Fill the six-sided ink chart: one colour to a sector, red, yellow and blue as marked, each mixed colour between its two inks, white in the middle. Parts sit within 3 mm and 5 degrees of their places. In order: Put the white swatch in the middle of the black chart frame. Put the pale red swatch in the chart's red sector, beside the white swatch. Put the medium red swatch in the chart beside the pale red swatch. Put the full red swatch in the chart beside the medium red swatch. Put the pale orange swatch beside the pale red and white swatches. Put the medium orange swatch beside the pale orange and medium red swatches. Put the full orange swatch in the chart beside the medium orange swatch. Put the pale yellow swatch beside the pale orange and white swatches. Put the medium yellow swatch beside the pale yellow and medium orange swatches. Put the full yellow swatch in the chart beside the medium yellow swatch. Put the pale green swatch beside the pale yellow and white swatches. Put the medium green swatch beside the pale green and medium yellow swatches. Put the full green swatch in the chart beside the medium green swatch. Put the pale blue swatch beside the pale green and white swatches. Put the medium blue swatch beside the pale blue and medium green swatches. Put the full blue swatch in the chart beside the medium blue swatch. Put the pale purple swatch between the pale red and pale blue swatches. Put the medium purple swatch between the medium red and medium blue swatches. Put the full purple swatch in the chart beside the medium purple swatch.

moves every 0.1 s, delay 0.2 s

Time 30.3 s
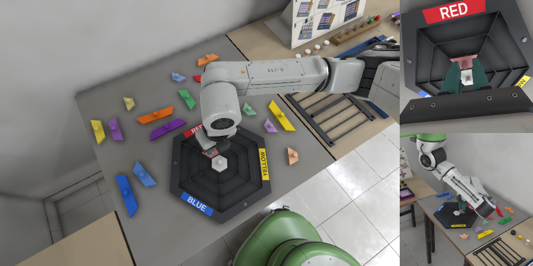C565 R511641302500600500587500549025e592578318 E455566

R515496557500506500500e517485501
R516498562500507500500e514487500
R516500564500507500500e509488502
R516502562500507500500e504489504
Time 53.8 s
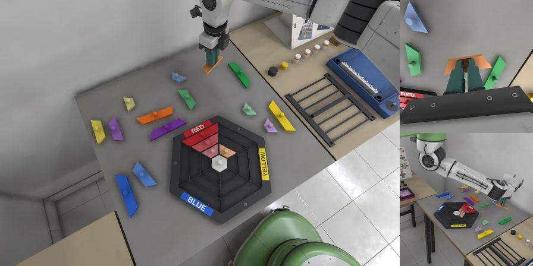C565 R512635377500600501554499584012e578559334 E455566

R512500434498457499500
R512500434499457499500
R512500434499456500500e523494490
R513500435499456500500e519493492
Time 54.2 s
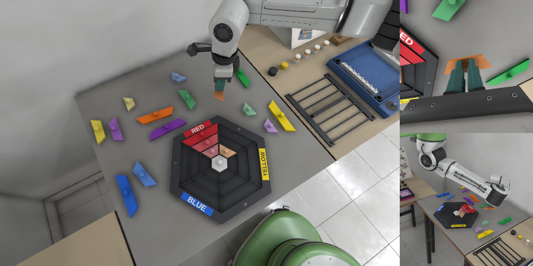C565 R517635349500600501493499600012e594558329 E455566

R512501435499457500500e513491496
R511504437499459500500e507491500
R510509447499465500500e501496501
R508513460499473500500e497501501
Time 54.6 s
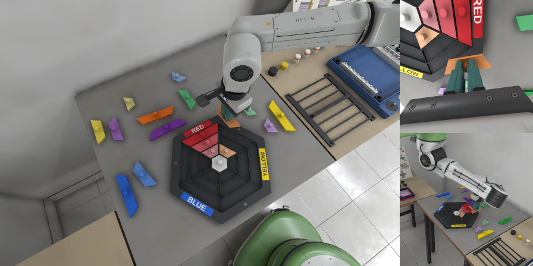C565 R523635322500600501436500577012e602554325 E455566

R504513476499484500500e497504500
R502511489500492500500
R500506497
R500502499
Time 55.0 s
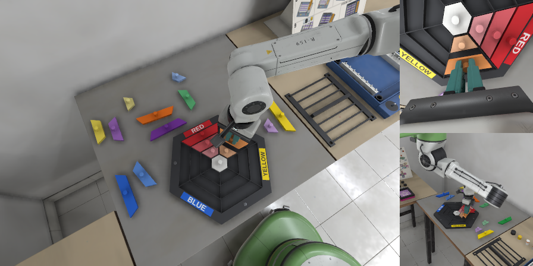C565 R525640307500600500414500551012e602554326 E455566

hold
hold
R500506500
R500512500
R500513500
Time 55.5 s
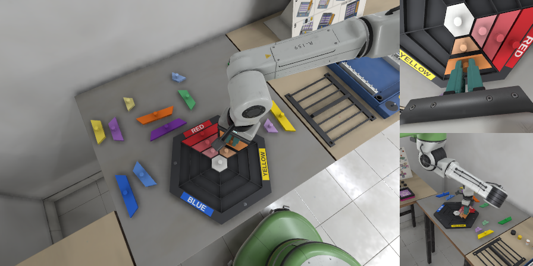C565 R525641307500600500414500550012e601555326 E455566

R500510500
R500506500
R500503500500500500513
hold
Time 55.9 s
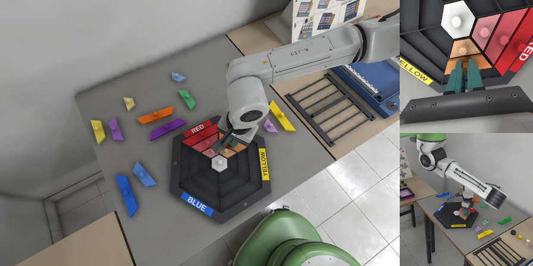C565 R525646307500600500414500550012e601557325 E455566

hold
R500500500
hold
hold
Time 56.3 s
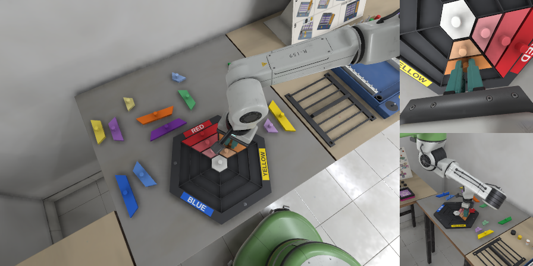C565 R525647307500600500414500550012e600557325 E455566

hold
hold
R500493500
R499486501
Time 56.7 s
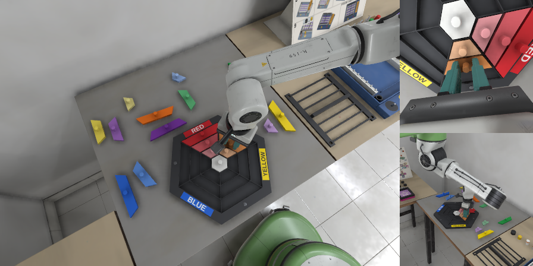C565 R525647307500600500414500550025e600557325 E455566

R495481502500505500500
R489481504500512500513e497502501
R478486509500522500500e488515500
R468491513500532500500e480523501
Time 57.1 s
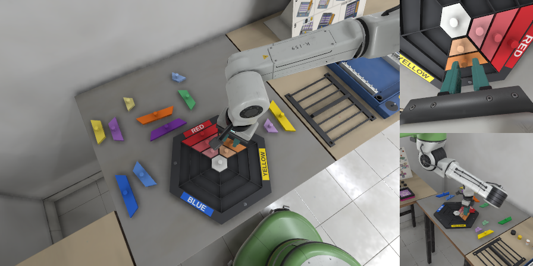C565 R524641308500600500416500555025e600555326 E455566

R461496517500539500500e471529501
R458498519500543500500e467531500
R456500519500545500500e463530499
R456500519501545500500e461527499
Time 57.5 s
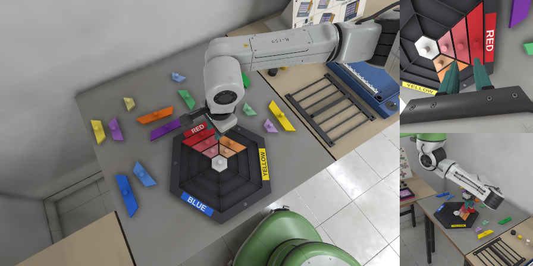C565 R510638314500600500451500587034e593564326 E455566

R456500519501545500500e460524498
R456500519501545500500
R456500519501545500500
R456500519501545500500
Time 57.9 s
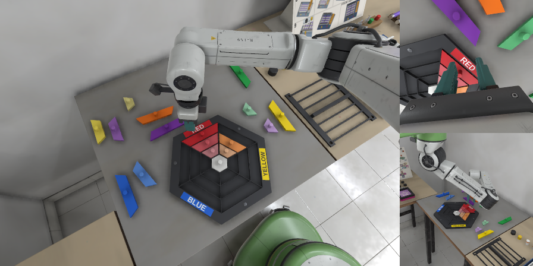C565 R492637322500600499515501599038e576575326 E455566

R456501519501545501500
R457502518501543501500
R464505516501536500500
R473508512501528500500
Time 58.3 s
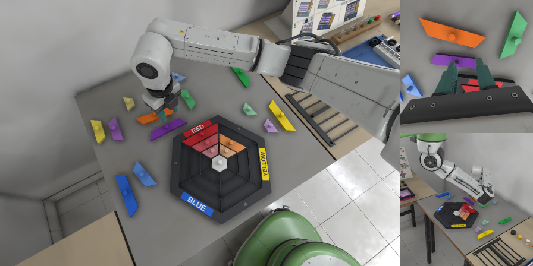C565 R473638330500600499573500569038e558580325 E455566

R484508508501517501500
R493506504501508501500
R497503502
R499501500
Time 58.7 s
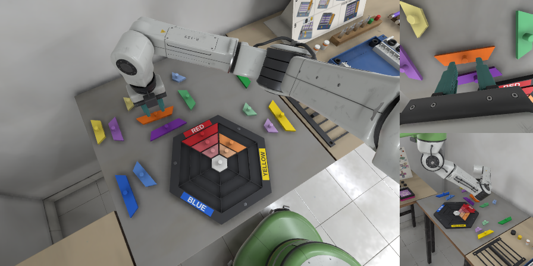C565 R463641334500600499592500539038e546581324 E455566

Re500503497
hold
hold
R499508500
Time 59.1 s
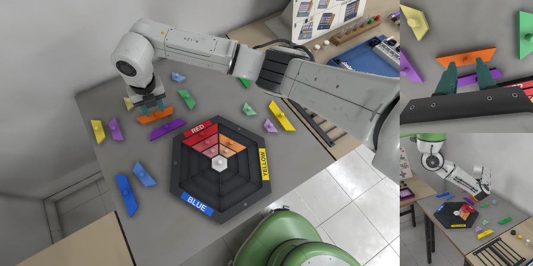C565 R463642334500600500592500538038e545582323 E455566

R499516500500500500462
R500517499
R500512499
R500507499
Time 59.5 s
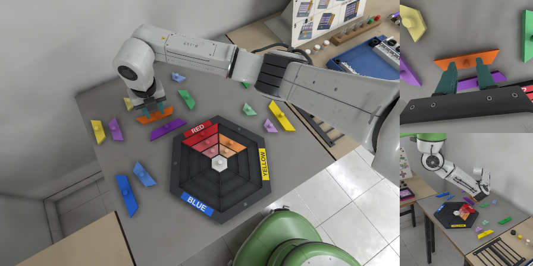C565 R463647334500600500592500538038e545584321 E455566

hold
hold
hold
hold
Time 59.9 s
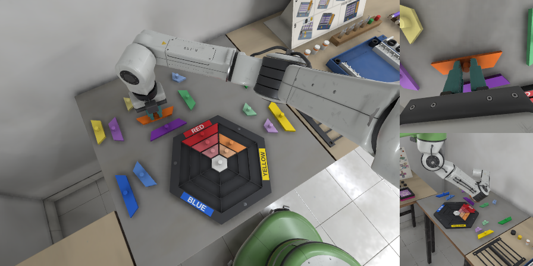C565 R463649334500600500592500539014e544585321 E455566

hold
R500489500
R501478500
R507472499500502500500
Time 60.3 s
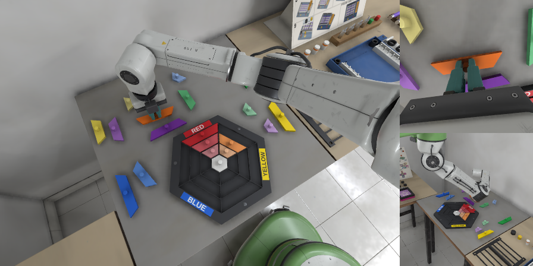C565 R463649334500600500592500539012e544585321 E455566

R514472496500505500500
R527478492500511500500
R540485488500516500500e538507496
R549493486500520500500e548501498
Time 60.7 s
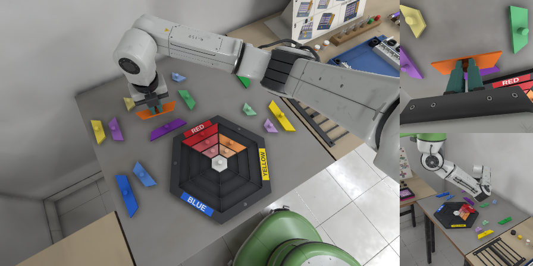C565 R467637333500600500594500534012e548582323 E455566

R554498484499521499500e553497497
R556500483499522499500e555494494
R556500483499522499500e555499486
R556500484499523499500e555498482
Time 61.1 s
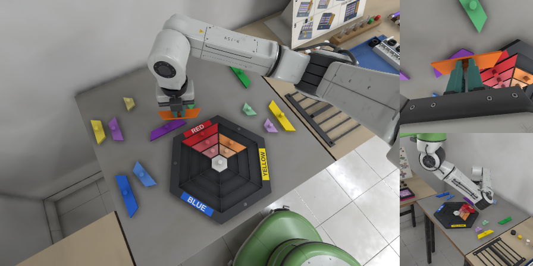C565 R487635327499600500600501506012e567583321 E455566

R556501483499523500500e555495479
R556501484500522499500
R554503484500521499500
R545509487499518499500
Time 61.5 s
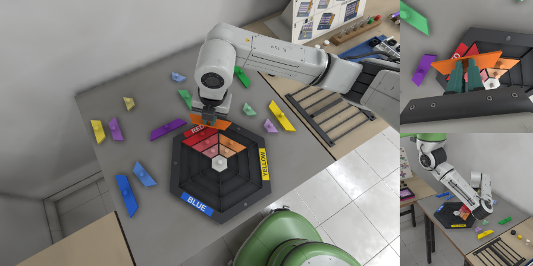C565 R511635320499600500596501473012e591582314 E455566

R535514490499514500500
R521514494500508500500
R510511497500504500500
R503507499
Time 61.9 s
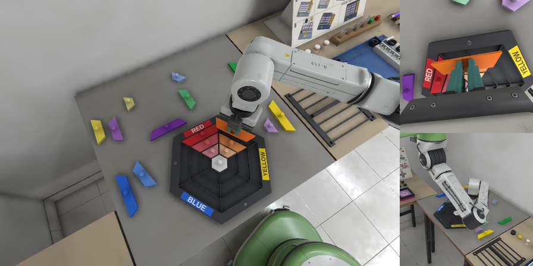C565 R528639315500600500587500451012e609582300 E455566

hold
hold
hold
R500506500
R500511499
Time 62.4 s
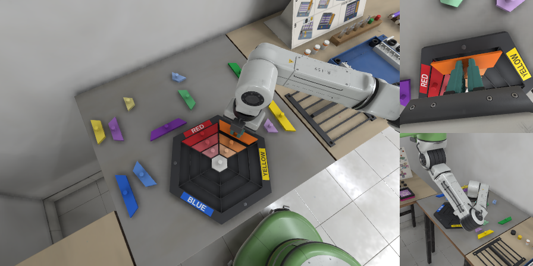C565 R529641314500600500586500449012e611582298 E455566

R500512499
R500509500
R500506500
R500503500500500500513
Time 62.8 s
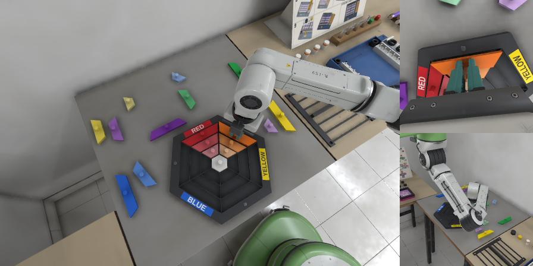C565 R529645314500600500586500449012e611583297 E455566

R500501500
hold
hold
hold
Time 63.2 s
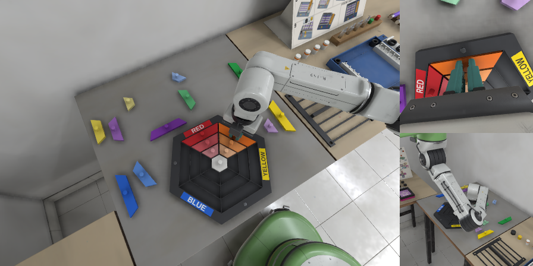C565 R529647314500600500586500449012e611583297 E455566

hold
R500500500
hold
hold
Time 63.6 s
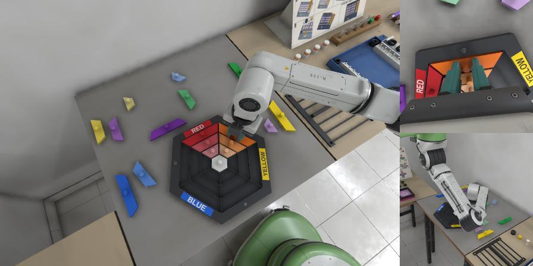C565 R529647314500600500586500449025e611583297 E455566

R500493500e500501499
R499486500
R494482502500501500500
R486482505500503500513
R472485510500505500500
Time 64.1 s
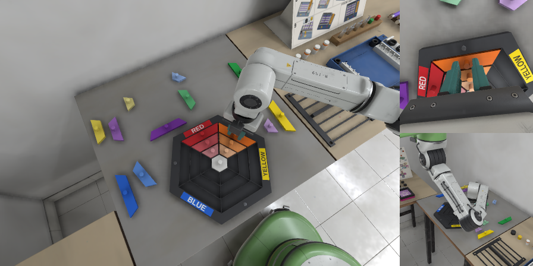C565 R529643314500600500586500449025e610583297 E455566

R459490514500507500500e461506529
R450496518500509500500e452502535
R446499520500511500500e447503531
R444500520500511500500
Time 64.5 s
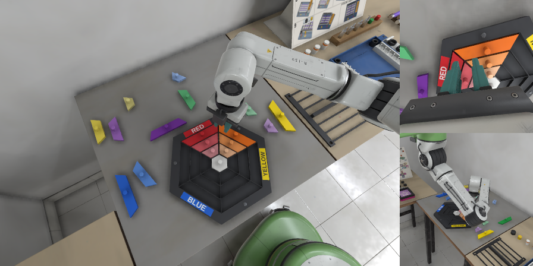C565 R516638319500600500582500442029e600585305 E455566

R443500520501511500500
R443500521501511500500
R443500521501511501500
R444500521501510501500
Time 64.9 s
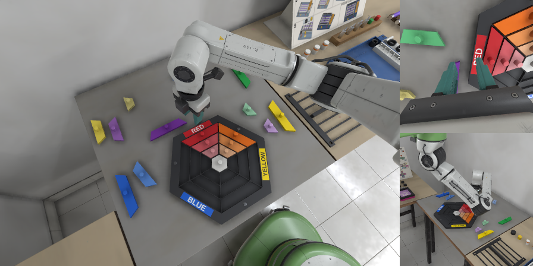C565 R492638327501600499571499430038e577587316 E455566

R444500521501510501500
R443500522501511500500
R443500522501511501500
R444500521501511501500
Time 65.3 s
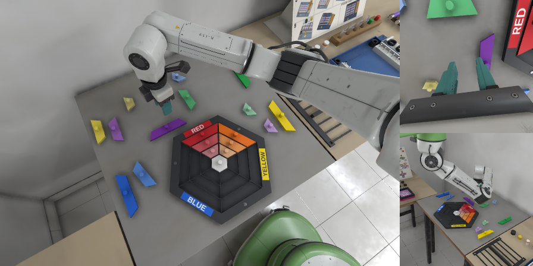C565 R468638336500600499560499420038e553583322 E455566

R446501521501510501500
R454505518501508501500
R466507514501507501500
R480508509
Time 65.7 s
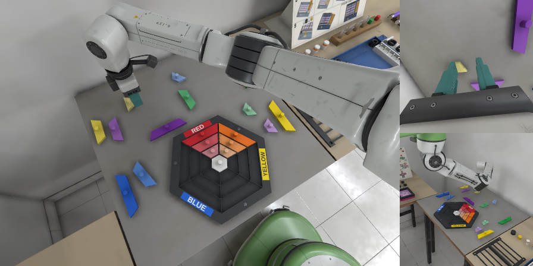C565 R445638344501600499547499412038e528575324 E455566

R491506506501502500500
R498504504
hold
hold
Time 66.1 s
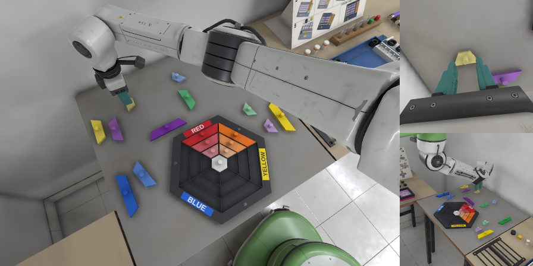C565 R437642347501600499542499409038e515570321 E455566

hold
hold
R500508500
R500516500501500500462
R500517499
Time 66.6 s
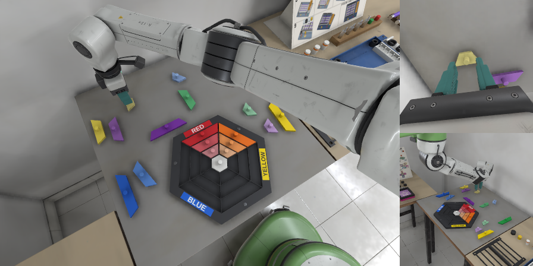C565 R437642347500600500542500409038e515570321 E455566

R500512500
R500506500
R500502500
hold
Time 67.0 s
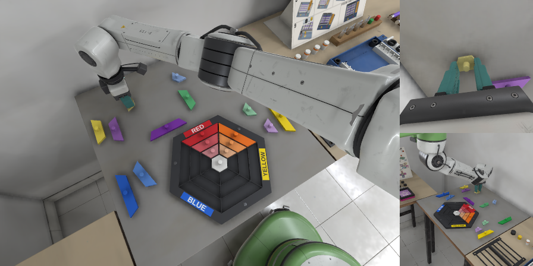C565 R437648347501600500542500409026e513571319 E455566

hold
hold
hold
R500489500
R501479499500499501500
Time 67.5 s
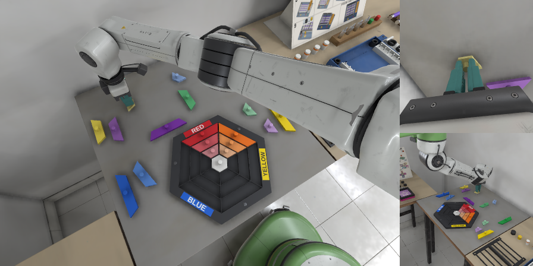C565 R437649347500600500542500409012e513571319 E455566

R507472496500495501500
R515472491499488500500
R527478483499476499500
R539486475500466499500
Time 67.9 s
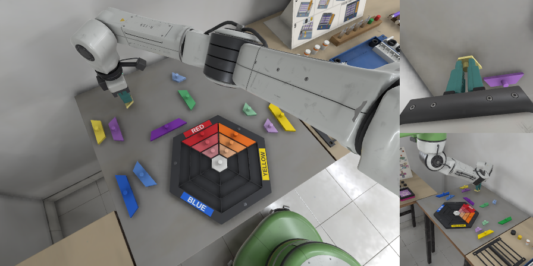C565 R438641346499600501545501411012e517571322 E455566

R549493469500458499500
R554498466499454499500
R555500465499452499500
R555500464499452499500e555508499
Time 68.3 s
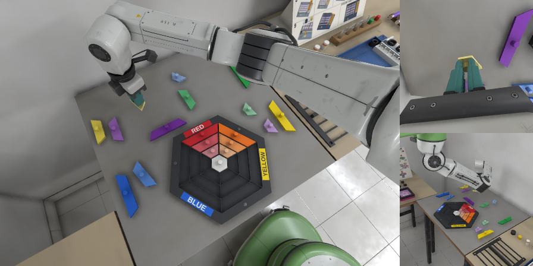C565 R453634337499600501580501439012e536575326 E455566

R555500464499452499500
R555501464499451499500
R556501465499451499500
R556500466500452499500
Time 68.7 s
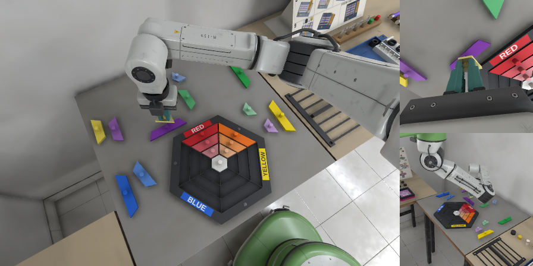C565 R476634322499600501600501504012e559578326 E455566

R555500465500452499500
R555501465499452499500
R555502466499452499500
R553503467499454500500e536469500
